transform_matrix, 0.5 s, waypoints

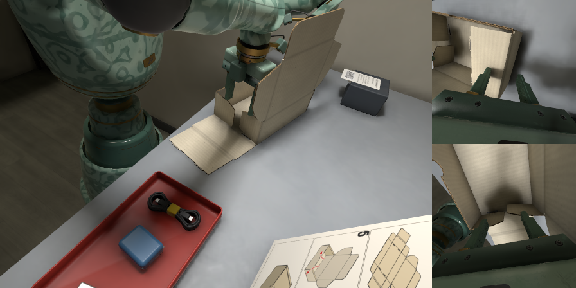R 439 -60 904, -2 2 -100, 90 -44 -2, 68. L 543 149 907, -9 -35 -93, 44 83 -35, 53. Base. Camera 531 -590 1263, -18 70 -69, 93 35 10
right matrix: 0.440 0.898 -0.017 0.439 0.898 -0.439 0.018 -0.060 0.009 -0.023 -1.000 0.904; gripper: 0.068
left matrix: -0.895 0.436 -0.094 0.543 0.440 0.828 -0.348 0.149 -0.074 -0.352 -0.933 0.907; gripper: 0.053
base: 0.000 0.000 0.000

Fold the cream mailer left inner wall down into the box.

right matrix: 0.441 0.897 -0.032 0.438 0.897 -0.441 0.019 -0.062 0.003 -0.037 -0.999 0.890; gripper: 0.070
left matrix: -0.879 0.460 0.121 0.536 0.426 0.874 -0.233 0.134 -0.213 -0.153 -0.965 0.885; gripper: 0.042
